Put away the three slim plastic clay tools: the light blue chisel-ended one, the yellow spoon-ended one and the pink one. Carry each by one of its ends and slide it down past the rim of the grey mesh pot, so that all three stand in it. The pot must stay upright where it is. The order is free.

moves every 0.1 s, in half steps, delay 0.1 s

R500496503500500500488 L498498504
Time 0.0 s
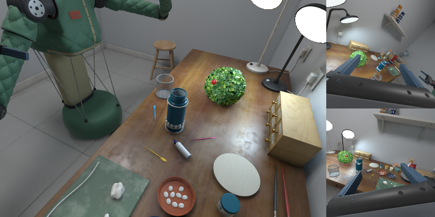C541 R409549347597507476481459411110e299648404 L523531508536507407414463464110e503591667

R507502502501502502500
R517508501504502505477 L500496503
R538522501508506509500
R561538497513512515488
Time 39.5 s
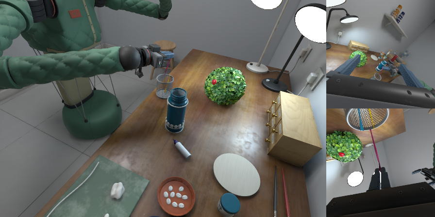C541 R514580429575518563436496577005e350571362 L523531508536507407414463464110e502590668

hold
hold
R498498501
hold
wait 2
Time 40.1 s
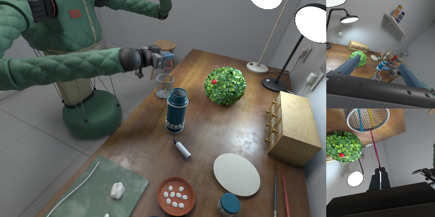C541 R514581429575518563436496577005e350571362 L523531509536507407414463464110e502590668

R498508507496498495500
R496524511492498491500
R496546511496498490500
R498560507503500492500
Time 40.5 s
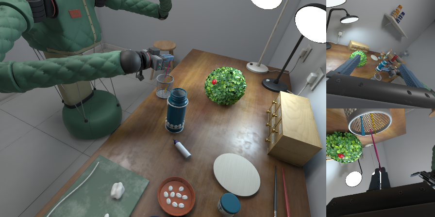C541 R514584431575517563435502576005e351574363 L523531509536507407414463464110e502590668

R498570504506500492500e503582519
R497568503506500492500e503582521
R497560503505500493500e503584524
R500544503505500493500e504580526
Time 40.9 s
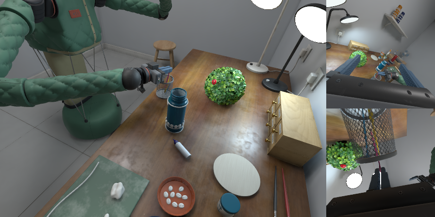C541 R514599431576511564435502576005e349589366 L523531508536507407414463464110e502590668

R500528503e506562522
R498516501500500497510e506542516
R498506501499500498509e506524510
hold
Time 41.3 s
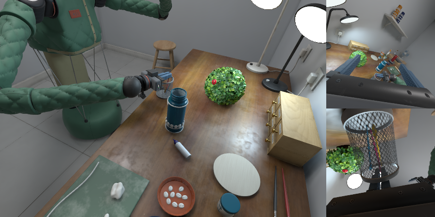C541 R514605431576507565435503576013e348601370 L523531508536507407414463464110e502590668

hold
hold
hold
hold
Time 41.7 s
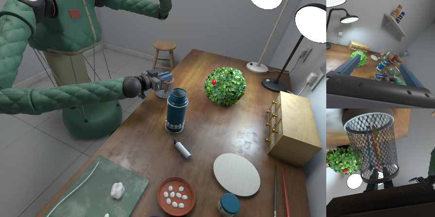C541 R514605431576507564435503576014e348602370 L523531509536507407414463464110e502590668

hold
R498496501
R498494501
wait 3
R495488497
R489474494e498506501
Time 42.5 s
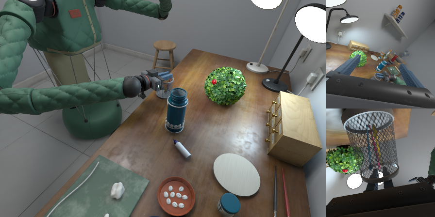C541 R514605431576508564435503576014e348602370 L523531509536507407414463464110e502590668

R481454487e492500499
R473438481502500499540e485482492
R464424471502500499540e474466485
R457426466500500500540
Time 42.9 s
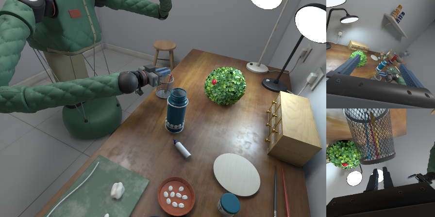C541 R511597428576507564435503576014e345599369 L523531509536507407414463464110e502590668

R454430463500500500540
R457442466
R468458475
R480474486
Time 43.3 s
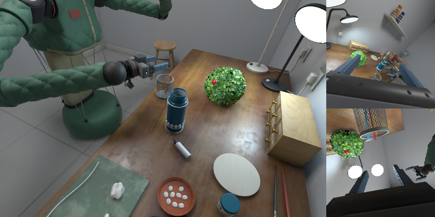C541 R502583421576507564436503576071e335591365 L523531509536507407414463464110e502590668

R489486494
hold
R498498501
hold
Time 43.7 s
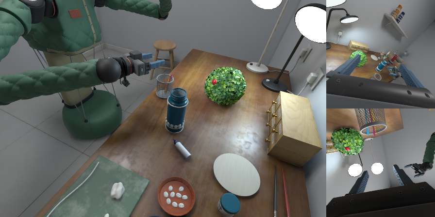C541 R499580418576507564435503576071e332589365 L523531508536507407414463464110e502590668

hold
hold
hold
hold
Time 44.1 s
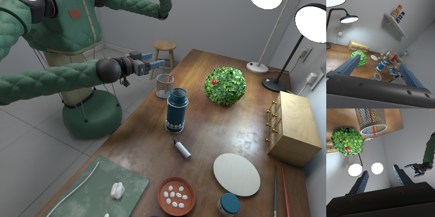C541 R499580418576507564435503576071e332589365 L523531508536507407414463464110e502590668

hold
hold
hold
hold
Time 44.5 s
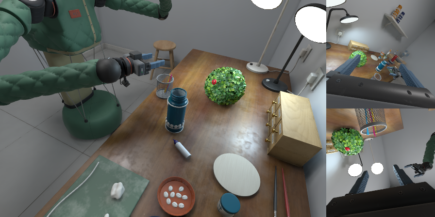C541 R499580418576507564435503576071e332589365 L523531508536507407414463464110e502590668

done
